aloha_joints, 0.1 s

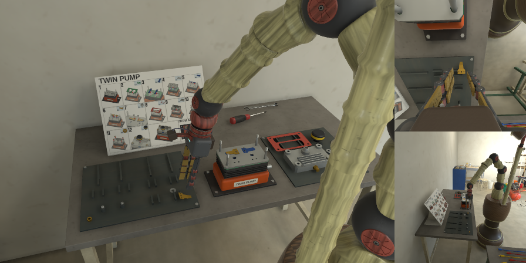R joints -35 5 38 100 20 33 101, 426 337 888, -3 21 -98, -99 -12 0, 36. Torso joints 175. Base. Camera -275 417 1582, 80 -12 -59, -15 -99 0
[-0.603, 0.081, 0.668, 1.739, 0.351, 0.578, 1.766, 0.28, 0.175, 0.000, 0.000, 0.000]

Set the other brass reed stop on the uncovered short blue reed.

[-0.616, 0.106, 0.707, 1.727, 0.436, 0.522, 1.699, 0.28, 0.175, 0.000, 0.000, 0.000]
